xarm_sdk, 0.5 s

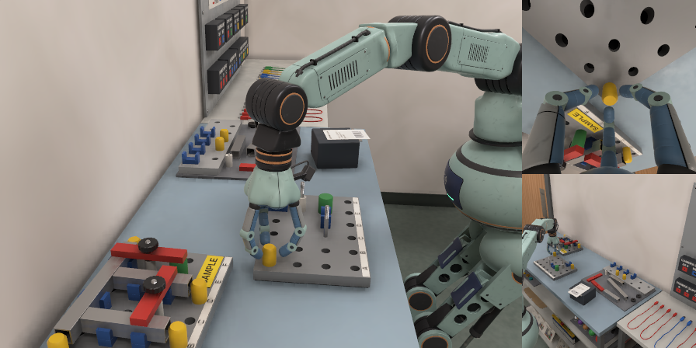R 496 501 908, 4 6 -100, -35 94 4, 36, tips 0 -26 146, 22 13 146, -22 13 146. Base. Camera 425 1221 1370, 11 -91 -41, -99 -12 0
arm.set_servo_cartesian([495.9, 501.3, 907.6, 177.7, 3.0, -159.7])
arm.set_gripper_position(213)
arm.move_thumb(0.0, -26.0, 146.5)
arm.move_index(21.9, 13.3, 146.3)
arm.move_middle(-22.4, 12.9, 146.5)
base.move(0.0, 0.0, 0.0)

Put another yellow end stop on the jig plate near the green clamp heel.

arm.set_servo_cartesian([518.4, 438.8, 946.1, 178.1, 2.5, -158.2])
arm.set_gripper_position(215)
arm.move_thumb(0.0, -26.7, 146.4)
arm.move_index(23.0, 13.5, 146.3)
arm.move_middle(-22.8, 13.1, 146.4)
base.move(0.0, -0.1, 0.0)
